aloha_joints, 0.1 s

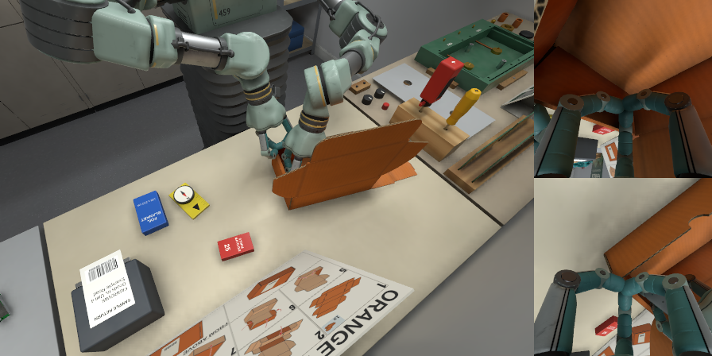R joints 107 32 -120 124 -131 70 -111, 472 -113 70, 33 11 -94, 93 15 35, 3, tips 0 -7 128, 0 5 127, -13 11 131. L joints 74 2 -75 74 -141 95 100, 562 -117 49, 17 -30 -94, 52 84 -17, 0, tips 0 8 132, 3 -5 131, -10 -1 132. Torso joints 357. Base. Camera 808 -365 578, -46 30 -84, 54 84 1
[1.290, 0.033, -1.304, 1.289, -2.461, 1.656, 1.738, 0.00, 0.000, 0.008, 0.132, 0.003, -0.005, 0.131, -0.010, -0.001, 0.132, 1.859, 0.562, -2.095, 2.159, -2.288, 1.217, -1.930, 0.02, 0.000, -0.007, 0.128, 0.000, 0.005, 0.127, -0.013, 0.011, 0.131, 0.357, 0.000, 0.000, 0.000]

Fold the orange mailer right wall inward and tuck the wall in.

[1.329, 0.037, -1.297, 1.294, -2.440, 1.688, 1.726, 0.00, 0.000, 0.007, 0.131, 0.003, -0.002, 0.130, -0.005, -0.003, 0.131, 1.825, 0.558, -2.106, 2.132, -2.304, 1.197, -1.930, 0.00, 0.000, -0.003, 0.127, -0.008, -0.003, 0.122, 0.000, 0.000, 0.122, 0.357, 0.000, 0.000, 0.000]
